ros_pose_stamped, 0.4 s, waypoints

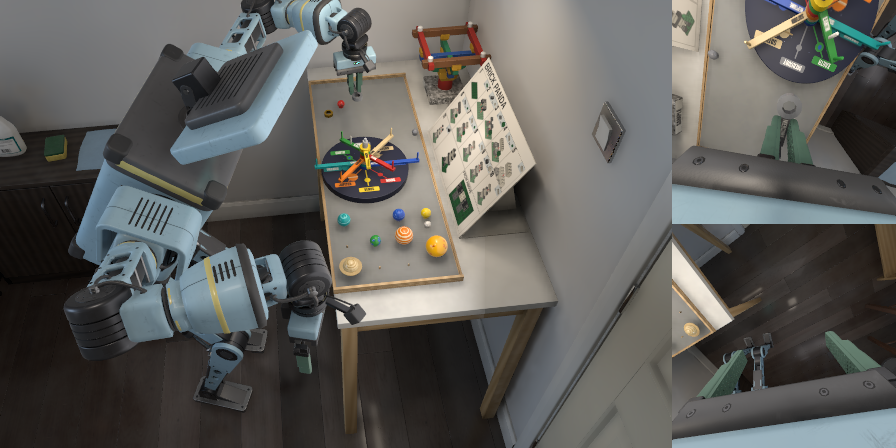R 444 -400 321, 0 0 -100, 0 -100 0, 110. L 379 484 178, 1 0 -100, -91 -41 -1, 11. Base. Camera 606 -919 1299, -13 62 -77, 98 18 -3
right_pose: {position: {x: 0.4445, y: -0.4003, z: 0.3206}, orientation: {x: 1.000, y: 0.000, z: 0.000, w: 0.000}}
right_gripper: {position: 0.1100}
left_pose: {position: {x: 0.3793, y: 0.4842, z: 0.1781}, orientation: {x: -0.838, y: 0.545, z: -0.002, w: 0.002}}
left_gripper: {position: 0.0109}
base: {forward: 0.0000, left: 0.0000, turn_left: 0.000}

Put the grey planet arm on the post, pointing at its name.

right_pose: {position: {x: 0.4446, y: -0.4003, z: 0.3206}, orientation: {x: 1.000, y: 0.000, z: 0.000, w: 0.000}}
left_pose: {position: {x: 0.4159, y: 0.3829, z: 0.1663}, orientation: {x: -0.809, y: 0.588, z: -0.004, w: 0.000}}
left_gripper: {position: 0.0074}
base: {forward: 0.0000, left: 0.0002, turn_left: 0.000}
